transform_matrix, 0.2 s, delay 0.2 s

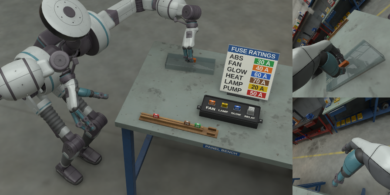R 570 -280 332, 70 41 -59, 22 -90 -37, 119, tips 21 -14 152, 30 130 154, 6 130 155. L 553 512 64, 22 4 -97, -38 92 -5, 20, tips 22 -36 153, 34 -77 154, 9 -77 154. Base. Camera 1346 -1019 1494, -41 57 -72, 82 58 -1
right matrix: 0.683 0.219 0.697 0.570 -0.129 -0.903 0.410 -0.280 0.719 -0.370 -0.588 0.332; gripper: 0.119; thumb: 0.021 -0.014 0.152; index: 0.030 0.130 0.154; middle: 0.006 0.130 0.155
left matrix: -0.897 -0.384 0.220 0.553 -0.384 0.922 0.044 0.512 -0.219 -0.045 -0.975 0.064; gripper: 0.020; thumb: 0.022 -0.036 0.153; index: 0.034 -0.077 0.154; middle: 0.009 -0.077 0.154
base: 0.000 0.000 0.000

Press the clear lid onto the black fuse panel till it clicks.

left matrix: -0.897 -0.384 0.220 0.553 -0.384 0.922 0.044 0.512 -0.220 -0.045 -0.975 0.064; gripper: 0.007; thumb: 0.021 -0.043 0.153; index: 0.034 -0.070 0.155; middle: 0.009 -0.070 0.154
